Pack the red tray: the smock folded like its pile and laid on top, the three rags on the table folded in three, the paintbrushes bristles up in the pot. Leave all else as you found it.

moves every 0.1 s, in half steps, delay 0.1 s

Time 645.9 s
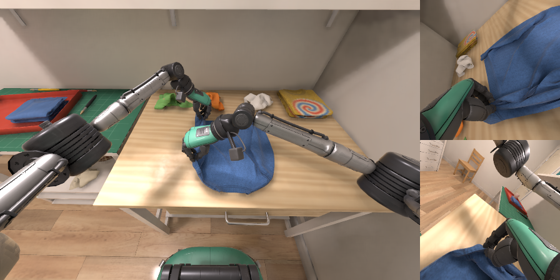C549 R487598314479598501402479503000t514537623i521546624m505549624r488547622l472549609e595565276 L490601372488599507403490478000t516457624i522441625m504445626r487449621l472447610e433553293 E500538

R538486496501500516500 L522494499506498508500
R538488496501500518500e538498462 L522494499504498508500
R538494496501500518500 L522496497504498508500
R540500496501500516500 L524500497504498508500
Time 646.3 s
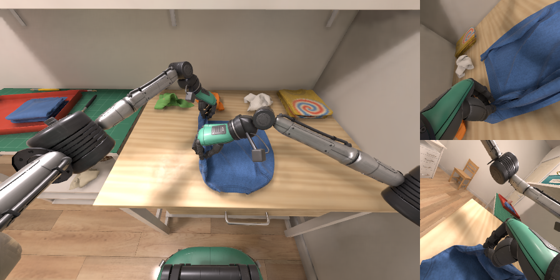C549 R495595314467594501406467503000t513538623i521546624m505549624r488547622l472549609e604565268 L495600372482598509404485476000t516457624i522441625m504445626r487449621l472447610e436551294 E500538

R540506496501498514500 L522504497504496508500
R540508496501498514500 L522504497504496508500
R538512496501500514500 L522504499506498510500
R538514496501500516500 L522506499506498510500
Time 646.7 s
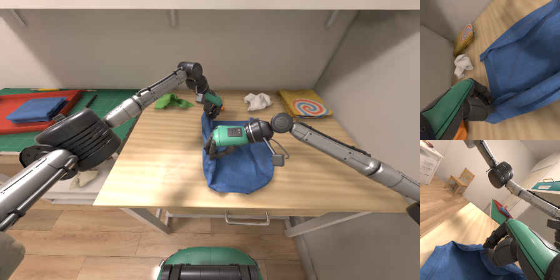C549 R503596314457590501410457502000t513538623i521546624m505549624r488547622l472549609e609566260 L499601371476596512406480473000t516457624i522441625m504445626r487449621l472447610e440551294 E500538

R536516496501500516500 L522508497504496510500
R536520496501500514500 L518510499504496510500
R532524496501500514500 L518512499504496510500
R532526496501500514500 L516514497504496510500
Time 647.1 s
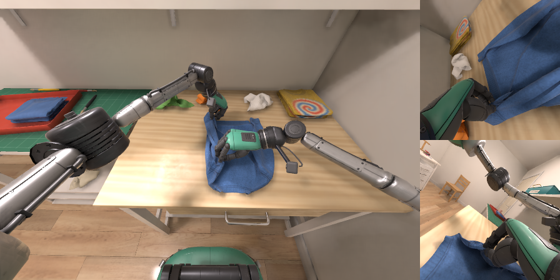C549 R510599314447585502415447503000t513537623i521546624m505549624r488547622l472549609e612568253 L503603372469594514408474470000t516457624i522441625m504445626r487449621l472447610e445550295 E500538

R530528496501500514500 L516514497505496512500
R528526497503500512500 L516512499505496512500
R518516497500500508500 L510508499504498508500
R506506500
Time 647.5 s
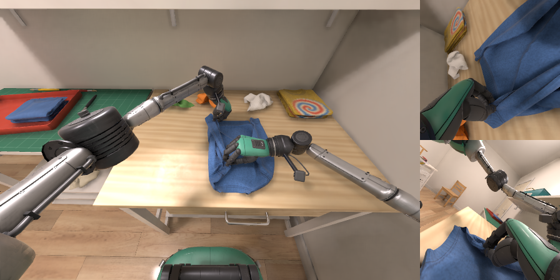C549 R516605313439579502421439502000t513537623i521546624m505549624r488547622l472549609e612571248 L506606371461591516411467467000t516457624i522441625m504445626r487449621l472447610e450550295 E500538

hold
hold
hold
hold
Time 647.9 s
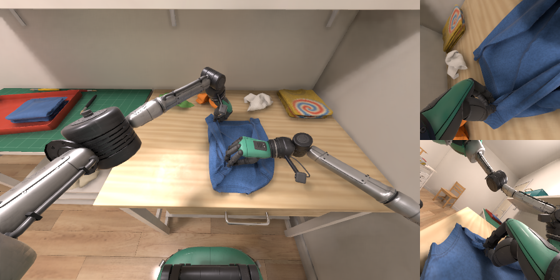C549 R516605313439579502421439503000t513537623i521546624m505549624r488547622l472549609e612571248 L506606372460590516412467467000t516457624i522441625m504445626r487449621l472447610e450550294 E500538

L502498498
hold
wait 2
R500500492e506492498 L504500494
R499502486 L507502490
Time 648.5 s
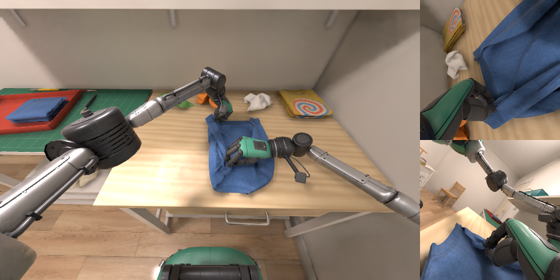C549 R516605313439579502421439503000t513537623i521546624m505549624r488547622l472549609e613571248 L506606371460590516412467467000t516457624i522441625m504445626r487449621l472447610e450550294 E500538

R499502484 L507502488
R499504484 L507502488
R499502484 L507502490
R499502484 L509502490
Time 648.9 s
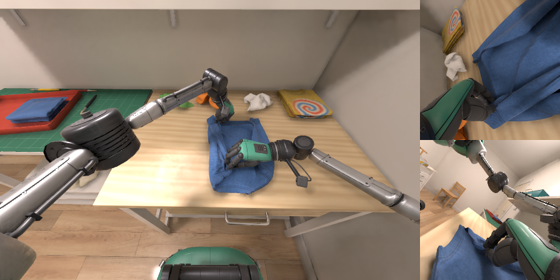C549 R516605310439579502421439503000t513537623i521546624m505549624r488547622l472549609e614570246 L508606369460590516412467467000t516457624i522441625m504445626r487449621l472447610e449551294 E500538

R499502490
hold
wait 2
Rt505527488i498485493 Lt503471485
Rt504517493i499495497m499501499r499506500l499506501 Lt501483491i499509496m500504497r500495501l500495500
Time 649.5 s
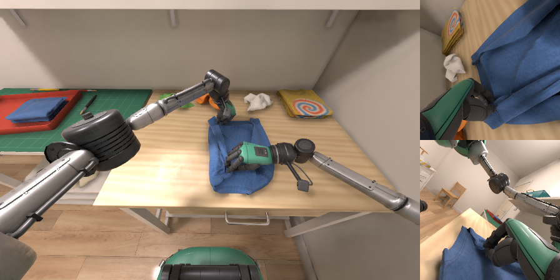C549 R516606308439579502421439503000t513537623i521546624m505549624r488547622l472549609e615570245 L509606368460590516412467467000t516457624i522441625m504445626r487449621l472447610e449551294 E500538

Rt502500499i500511501m499512501r499517502l499515501 Lt500503498i499498499m500494499r500492500l500490500
Rt502489501i500521502m499513501r500517500l500517500 Lt499516500i499491500m500489499r501488500l499486500
Rt503486501i500521500m500514501l501515499 Lt499519501i500490501m500487500r501492499l500488500
Rt501488502m500510501r500507499l501508499 Li500492501m500491501r500491500
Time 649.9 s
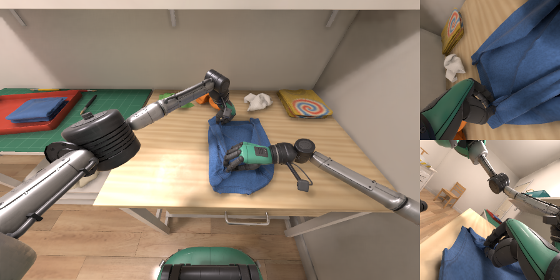C549 R516606308439579502421439503005t514536623i521555625m504558624r487561623l471562610e615570245 L509606368460590516412467467007t516461623i521439624m504440624r487441621l472438610e449551294 E500538

Rt500496501i500505500l501504500 Lt500506501i500498501m500497501l501496500
Rr500503500 Lt500501500
Ri500499500 Lt500499500i500501500
hold
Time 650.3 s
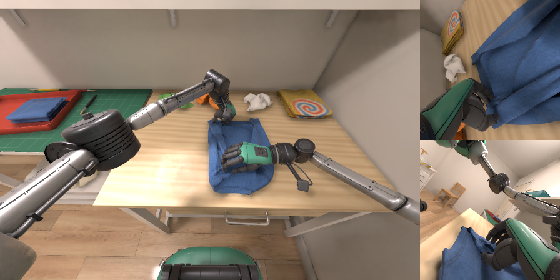C549 R516606308439579502421439503027t515526625i521568625m504568625r487568622l473570610e615570245 L509606368460590516412467467027t515474624i521432626m504432626r487432621l473430610e449551294 E500538

hold
R502496498 L500496500
R508484498 L502484500
R518470499 L502470498
R526462499500500498500 L500462496500500498500e490480506
R534464498500502494500i500501500l500501500 L496462496500500496500t500501500i500498500m500498500r500498500l500499500
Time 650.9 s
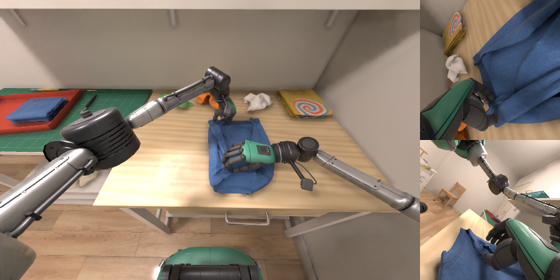C549 R519602308439579502421439503027t515526625i521568625m504568625r487568622l473570610e617566244 L510602368461590516411467467027t515474624i521432626m504432626r487432621l473430610e448549295 E500538

R542464502497508484500 L492466496497502488500
R552468503495512474500t500499499m500501500r500501500 L486470493497504480500t500502500i500498500m500498500r500498500l500498500
R558470503494514470500 L480472491497506476500t500502500r500498500
R562472503494514468500i500501500m500501500r500501500l500501500 L478472491499506476500t500502500i500498500m500498500r500498500l500498500
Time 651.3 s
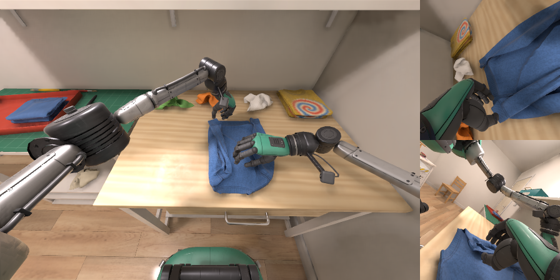C549 R527596309448585504415448507028t515526625i521569625m504568625r487569622l473571610e621558242 L508596367468593516409474468030t515475624i521431626m504430626r487430621l473429610e442548295 E500538

R564472503492514468500t500499500 L478470493499504478500t500502500r500498500l500498500
R564472505492514468500m500501500r500501500l500501500 L480472491497504478500t500502500i500498500m500498500
R564472505494514468500 L480472491497506476500t500502500i500498500m500498500r500498500l500498500
R560474505495514472500 L480476493497506478500
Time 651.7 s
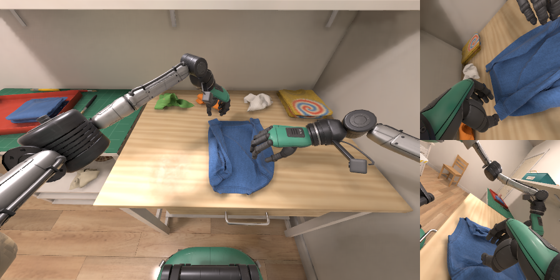C549 R542591311470595505407469518030t515524624i521569625m504569625r487570622l473572610e626545238 L505590365485597517405490472034t515478624i521429626m504428626r487428621l472426610e431551293 E500538

R538484502497510482500t500499500 L486484497499502486500
R514494501
R502498500
hold
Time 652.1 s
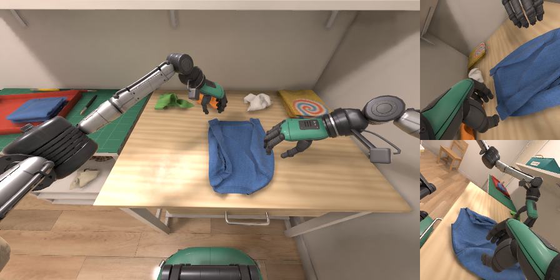C549 R550587312483599505405483525031t515524624i521570625m504570625r487570622l473572610e627540236 L502587364496598517403501474037t515479624i521427626m504427626r487426621l472425610e426554291 E500538

R500500504t500499500i500502500m500501500r500501500l500502500 L500498494498502500500r500501500
R506502532498498494500 L494496464494504500500
R515504561496496490500t500498500i500502500m500502500r500503500l500503500e481554561 L487496435492504498500i500501500m500501500
R518504579495496490500m500502500 L482496419490504499500
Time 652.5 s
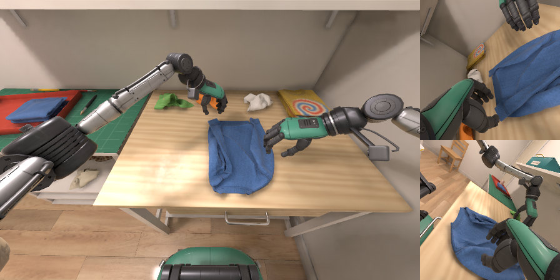C549 R551587315485599504404484525033t515523624i521571625m504570625r487571622l473573610e626543239 L502587361496599515403500475037t515479624i521427626m504427626r487427621l472425610e424554291 E500538

R518504581497496488500t500497500i500502500m500503500r500503500l500502500 L482496417488506499500t500499500r500501500l500501500e449508481
R518504579497498488500 L482494415486506499500i500501500m500501500e453504480
R518502577497498488500t501497500i500503500m500502500r500502500l500502500 L484494415486506499500e457506480
R516504577499496488500 L490494418486506499500t500499500
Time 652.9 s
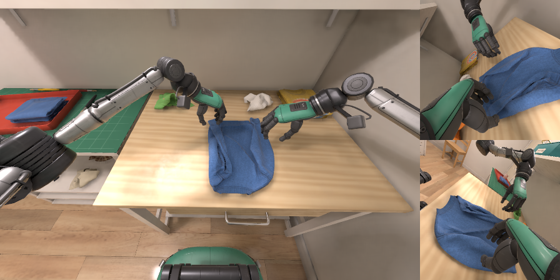C549 R554588331492600501403492522038t514520624i521573625m504573625r487574622l472576610e618553254 L500586343498600508402500479036t515478624i521428626m504428626r487428621l472426610e414556285 E500538

R514506575499496488500m500501500l500502500 L500496424488506499500i500501500m500501500l500501500
R509508568500498492500m500501500 L521500435492506498500
R503508560 L543502448496506500500t500499500r500501500
R497510554 L564504457496506500500
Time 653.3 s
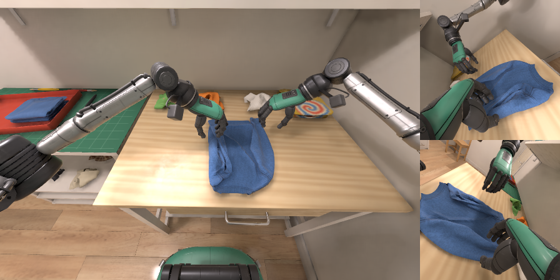C549 R557590348500600499402500520042t515519624i521575625m504575625r487575622l472578610e607555271 L502585326500600501401501483034t515478624i521429626m504429626r487428621l472426610e410558283 E500538

R495510552t500499500i500501500m500501500r500501500 L574504462498506500500
R493510550 L578504464500506500500
R491510551l500501500 L578504466500506500500i500501500m500501500l500501500
R490512547 L578506468500506500500
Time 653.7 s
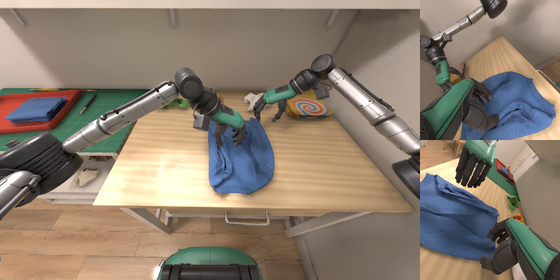C549 R555592358500600500402500520043t515518624i521576625m504576625r487576622l472578610e600555277 L516586320500600500401500487033t515477624i521429626m504429626r487429621l472427610e418559286 E500538

R492512542 L577510472e559498513
R492512534 L571514478500504498500
R493512526 L565520485
R493514516 L562526489
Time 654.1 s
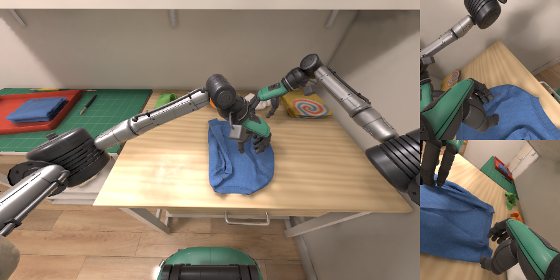C549 R552595368500600500402500520043t515518624i521576625m504576625r487576622l472579610e589553285 L534589315500600499400500491032t515477624i521430626m504430625r487429621l472427610e434560291 E500538

R495516512 L558528495
R495516510 L556528497
R495516510 L558530497502500500500
R495514510 L558530497
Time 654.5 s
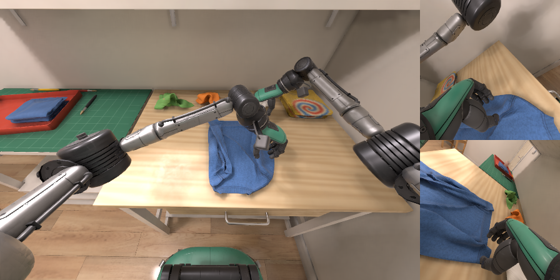C549 R551599370500600500402500520043t515518624i521576625m504576625r487576622l472579610e586553287 L545594314500600499400500491032t515477624i521430626m504430625r487429621l472427610e442561291 E500538

R494514508500500498500 L552528497
R496508504 L532516500
hold
hold
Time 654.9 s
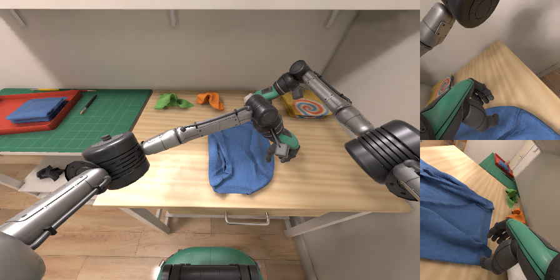C549 R550601372501600500402501520043t515518624i521576625m504576625r487576622l472579610e583553288 L556600315500600500400500491032t515477624i521430626m504430625r487429621l472427610e452562290 E500538

hold
hold
R500500500
R500504500 L500506498
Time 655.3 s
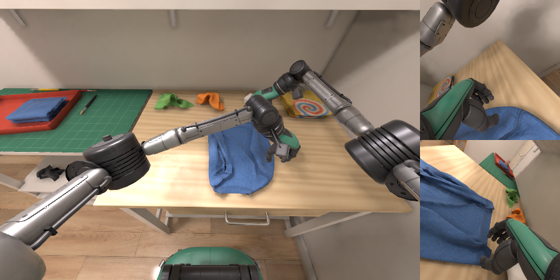C549 R550601372501600500402501520043t515518624i521576625m504576625r487576622l472579610e583553288 L555599315500600500400500491032t515477624i521430626m504430625r487429621l472427610e452562290 E500538

R498512500 L500518500
R496520500500502502500 L500526500
R496522500 L502528500
R498520500 L502526500
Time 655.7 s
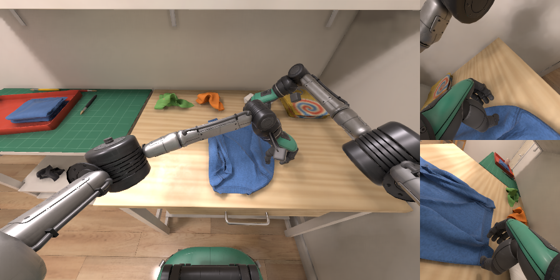C549 R550604372500600500402500521043t515518624i521576625m504576625r487576622l472579610e583554288 L556603315500600500400500492032t515477624i521430626m504430625r487429621l472427610e452563289 E500538

R498520500 L500524500
R500518500 L500520500
R500514500 L500516500
R500512500 L500514500
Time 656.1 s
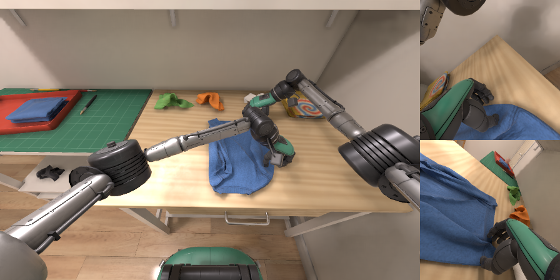C549 R549609372500600500402500521043t515518624i521576625m504576625r487576622l472579610e581556288 L556609315500600500400500491032t515477624i521430626m504430625r487429621l472427610e453566288 E500538

R500514500 L500512500
R500510500 L500510500
Lt500499500
hold
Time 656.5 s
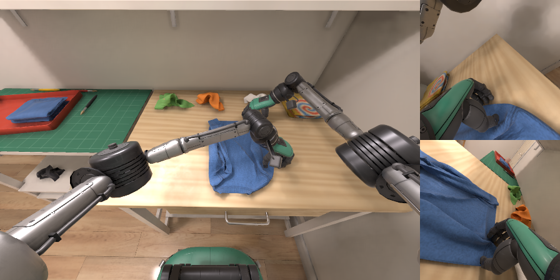C549 R549610372500600500402500521043t515518624i521576625m504576625r487576622l472579610e581556289 L556610315500600500400500491032t514477624i521430626m504430625r487429621l472427610e453567288 E500538

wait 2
Rt500505500i500496500m500496500r500494500l500497500 Lt501495500i500505500m500505500r500505500l500504500
hold
Ri500495500m500495500r500494500l500497500 Lt501495500i500506500m500506500l500505500
Rt500504500i500496500m500496500r500494500l500496500 Lt500494500i500506500m500506500r500505500l500505500
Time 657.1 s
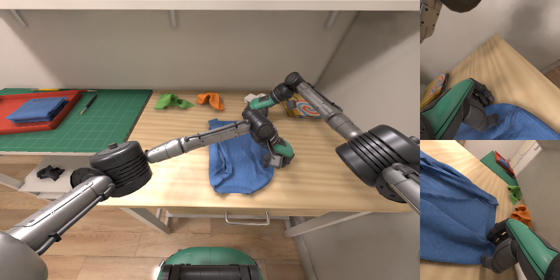C549 R549610372499600500402499521037t515521624i521573625m504572625r487571622l472576610e581556289 L556610315500600500400500491026t515476625i521435626m504435626r487433621l472431610e453566288 E500538

Ri500495500m500496500r500494500 Li500506500m500506500l500506500
Rt500503500i500495500m500496500r500494500l500496500 Lt500494500i500506500m500506500r500505500l500506500
Rt500503500i500495500m500496500r500494500l500496500 Lt501493500i500506500m500506500r500505500l500506500
Rt500503500i500495500m500496500r500494500l500495500 Lt501495500i500506500m500506500r500505500l500506500
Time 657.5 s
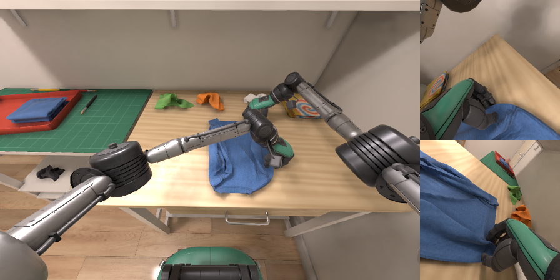C549 R549610372499600500402499521028t515524624i521568625m504567625r487563622l472571610e581556289 L556610315500600500400500491015t514472625i521443626m504443626r487439621l472439610e453566288 E500538

Rt500504500i500495500m500496500r500494499l500495500 Lt501498499i500506499m500506499r500505500l501507499
R502506500t500504500i500495500m500496500r500494499l500494500 Li500507499m500506499r500505500l501507499
Rt500504500i500495500m500496500r500494500l500494500 Li500506499m500506499r500505500l500506500
Rt500504500i500494500m500496500l500494500 Lm500505500r500505500l500505500
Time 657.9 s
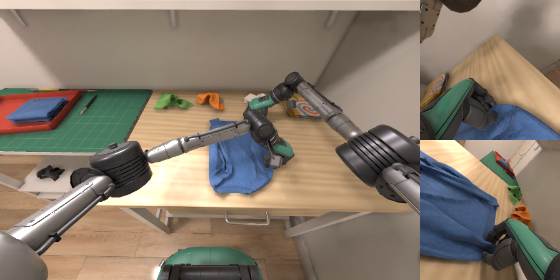C549 R549610372499600500402499521019t515528624i521563626m504562625r487555621l472564610e581556289 L556610315500600500400500491007t514472624i521450625m504450625r487446622l472447609e453566288 E500538

Rt500504500i500494499m500496500r500495500l500494500 Lt501491499m500501500r500507500l500504500
Rt500505500i500494499m500496500r500494500l500494500 Lt502479494i499508496m501503497
Rt499505500i500494500m500496500r500494500l501493500 Lt504468488i498514493m501506495
Rt499505500m500496500l501493499 Lt504471487i498515493m501507496
